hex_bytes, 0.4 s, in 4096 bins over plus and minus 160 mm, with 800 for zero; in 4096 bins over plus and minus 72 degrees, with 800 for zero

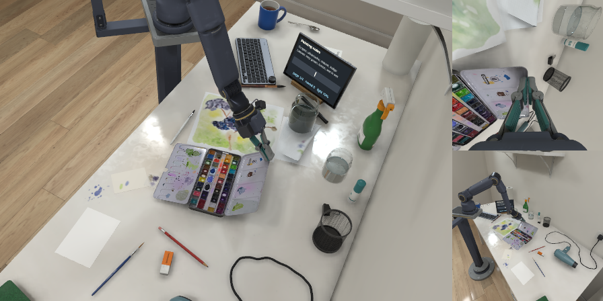R 193 952 750, 54 73 -42, 73 -65 -19, 1. Camera 1794, 6 78 62, 100 -7 0

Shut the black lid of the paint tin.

74270954D4B37FD8E4FED
